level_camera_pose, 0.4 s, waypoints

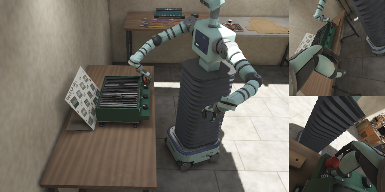R 27 1053 1626, 0 100 1, 96 0 -27, 26, tips 13 12 104, 13 66 106, 6 36 62. L 374 918 1032, 0 100 0, 64 0 -77, 26, tips 13 -20 105, 18 -58 105, 4 -59 105. Base. Camera 1176, 1 59 81, 100 -1 0
R507763656500600501596500473026t500500500i500500500m500500500 L594729508500600500564500423026t500500500i500500500m500500500 B500500500

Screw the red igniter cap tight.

R507763656500600501596500472018t500505500i500494500 L594730508500600500564500423026i500501499
